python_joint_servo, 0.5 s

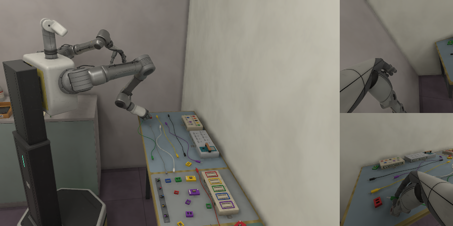R joints 94 26 -121 103 -134 81 20, 612 -134 32, 59 20 -79, 31 -95 0, 0, tips 18 40 121, 19 61 122, 7 48 68, -11 46 60. L joints 63 60 -39 124 59 -97 66, 636 225 335, 0 0 -100, -100 0 0, 104, tips 9 10 133, 25 -112 135, 7 -113 135, -11 -113 131. Torso joints 748. Base. Camera -545 -1464 901, 65 63 -42, 71 -70 5
right.servo_j([1.644, 0.462, -2.118, 1.796, -2.335, 1.412, 0.347])
right.gripper.move(0.000)
right.move_thumb(0.018, 0.040, 0.121)
right.move_index(0.019, 0.061, 0.122)
right.move_middle(0.007, 0.048, 0.068)
right.move_ring(-0.011, 0.046, 0.060)
left.servo_j([1.093, 1.044, -0.688, 2.161, 1.030, -1.694, 1.151])
left.gripper.move(0.104)
left.move_thumb(0.009, 0.010, 0.133)
left.move_index(0.025, -0.112, 0.135)
left.move_middle(0.007, -0.113, 0.135)
left.move_ring(-0.011, -0.113, 0.131)
torso.move(0.748)
base.move(0.000, 0.000, 0.000)

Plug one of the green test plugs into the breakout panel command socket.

right.servo_j([1.653, 0.468, -2.115, 1.802, -2.329, 1.412, 0.341])
right.move_thumb(0.018, 0.049, 0.118)
right.move_index(0.020, 0.054, 0.118)
right.move_middle(0.007, 0.049, 0.067)
